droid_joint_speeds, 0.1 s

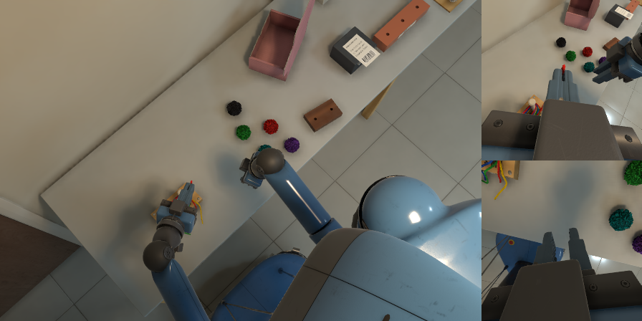R joints 4 -10 113 7 -89 -28, 427 -213 968, 25 11 -96, 41 -91 0, 22. L joints -16 -6 117 43 -65 -46, 479 -39 1121, 44 -77 -46, -86 -50 0, 2. Torso joints 845. Base. Camera 156 73 2366, 22 -21 -95, -69 -72 0

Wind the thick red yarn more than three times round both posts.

[0.00, 0.00, 0.00, 0.00, 0.00, 0.00, 0.76, -0.56, 0.54, -0.83, -0.75, 0.39, 0.60, 1.00, 0.000, 0.000, 0.000, 0.00]
